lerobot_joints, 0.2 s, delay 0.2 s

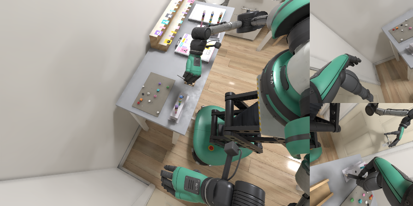R joints 25 47 -29 125 82 -72 -68, 381 -80 913, 32 19 -93, -31 95 8, 0, tips 15 37 125, 16 57 126, 7 45 63, -11 43 56, -22 42 51. L joints -4 42 35 143 54 -102 16, 355 347 1017, 0 0 -100, -100 0 0, 96, tips 15 12 123, 21 -106 124, 4 -106 125, -13 -107 122, -28 -104 102. Torso joints 269. Base. Camera 405 320 1537, 17 -36 -92, -97 -22 -10
{"right_j1.pos": 24.6, "right_j2.pos": 47.1, "right_j3.pos": -28.6, "right_j4.pos": 125.1, "right_j5.pos": 81.8, "right_j6.pos": -71.9, "right_j7.pos": -67.5, "right_grip.pos": 0, "right_thumb_x.pos": 15.0, "right_thumb_y.pos": 36.8, "right_thumb_z.pos": 124.7, "right_index_x.pos": 15.8, "right_index_y.pos": 57.0, "right_index_z.pos": 125.9, "right_middle_x.pos": 6.7, "right_middle_y.pos": 45.0, "right_middle_z.pos": 62.5, "right_ring_x.pos": -10.5, "right_ring_y.pos": 43.1, "right_ring_z.pos": 55.7, "right_little_x.pos": -22.0, "right_little_y.pos": 42.2, "right_little_z.pos": 50.9, "left_j1.pos": -4.3, "left_j2.pos": 41.6, "left_j3.pos": 35.3, "left_j4.pos": 142.8, "left_j5.pos": 54.0, "left_j6.pos": -101.7, "left_j7.pos": 15.9, "left_grip.pos": 100, "left_thumb_x.pos": 15.0, "left_thumb_y.pos": 12.0, "left_thumb_z.pos": 123.1, "left_index_x.pos": 21.1, "left_index_y.pos": -105.7, "left_index_z.pos": 124.2, "left_middle_x.pos": 4.0, "left_middle_y.pos": -106.2, "left_middle_z.pos": 125.3, "left_ring_x.pos": -12.6, "left_ring_y.pos": -106.9, "left_ring_z.pos": 121.5, "left_little_x.pos": -28.2, "left_little_y.pos": -104.4, "left_little_z.pos": 102.2, "t1.pos": 268.6, "forward.pos": 0.0, "left.pos": 0.0, "turn_left.pos": 0.0}

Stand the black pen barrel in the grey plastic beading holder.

{"right_j1.pos": 19.0, "right_j2.pos": 47.1, "right_j3.pos": -25.2, "right_j4.pos": 125.7, "right_j5.pos": 87.7, "right_j6.pos": -65.5, "right_j7.pos": -88.2, "right_grip.pos": 0, "right_thumb_x.pos": 16.1, "right_thumb_y.pos": 46.3, "right_thumb_z.pos": 121.8, "right_index_x.pos": 17.6, "right_index_y.pos": 47.9, "right_index_z.pos": 122.7, "right_middle_x.pos": 6.6, "right_middle_y.pos": 45.1, "right_middle_z.pos": 62.5, "right_ring_x.pos": -10.3, "right_ring_y.pos": 42.6, "right_ring_z.pos": 55.9, "right_little_x.pos": -21.3, "right_little_y.pos": 41.3, "right_little_z.pos": 51.6, "left_j1.pos": -4.3, "left_j2.pos": 41.6, "left_j3.pos": 35.3, "left_j4.pos": 142.8, "left_j5.pos": 54.0, "left_j6.pos": -101.7, "left_j7.pos": 15.9, "left_grip.pos": 100, "left_thumb_x.pos": 15.0, "left_thumb_y.pos": 12.0, "left_thumb_z.pos": 123.1, "left_index_x.pos": 21.1, "left_index_y.pos": -105.7, "left_index_z.pos": 124.2, "left_middle_x.pos": 4.0, "left_middle_y.pos": -106.2, "left_middle_z.pos": 125.3, "left_ring_x.pos": -12.6, "left_ring_y.pos": -106.9, "left_ring_z.pos": 121.5, "left_little_x.pos": -28.2, "left_little_y.pos": -104.4, "left_little_z.pos": 102.2, "t1.pos": 268.6, "forward.pos": 0.1, "left.pos": 0.0, "turn_left.pos": 0.0}
